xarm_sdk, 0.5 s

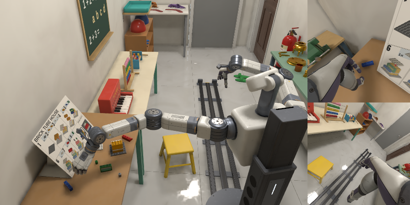R 564 -26 234, 0 0 -100, 100 0 0, 96, tips 15 -12 123, 21 106 124, 4 106 125, -13 107 122, -28 104 102. L 96 934 92, 19 18 -97, 75 -66 3, 5, tips 16 -31 123, 17 -59 123, 6 -44 73, -10 -41 65, -21 -39 58. Base. Camera -811 693 1076, 82 -14 -56, -18 -98 -2
right.set_servo_cartesian([563.8, -26.0, 234.2, -180.0, -0.1, 90.0])
right.set_gripper_position(850)
right.move_thumb(14.9, -12.0, 123.1)
right.move_index(21.1, 105.6, 124.2)
right.move_middle(3.9, 106.3, 125.3)
right.move_ring(-12.5, 106.7, 121.6)
right.move_little(-28.1, 104.4, 102.2)
left.set_servo_cartesian([95.5, 934.4, 91.7, 178.5, -14.7, 49.2])
left.set_gripper_position(44)
left.move_thumb(16.0, -31.3, 122.8)
left.move_index(16.7, -58.8, 123.5)
left.move_middle(6.1, -43.7, 72.9)
left.move_ring(-10.0, -40.6, 64.9)
left.move_little(-21.4, -39.5, 58.3)
base.move(0.0, 0.0, 0.0)

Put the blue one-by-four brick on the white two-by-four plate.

right.set_servo_cartesian([563.6, -25.6, 234.1, -180.0, 0.0, 90.0])
left.set_servo_cartesian([56.1, 994.1, 55.8, 180.1, -19.6, 35.5])
left.set_gripper_position(148)
left.move_thumb(15.5, -24.3, 125.0)
left.move_index(15.4, -68.9, 125.8)
left.move_middle(6.0, -43.5, 74.6)
left.move_ring(-10.0, -40.9, 65.2)
left.move_little(-20.8, -39.4, 58.4)
base.move(0.2, -0.1, 0.0)
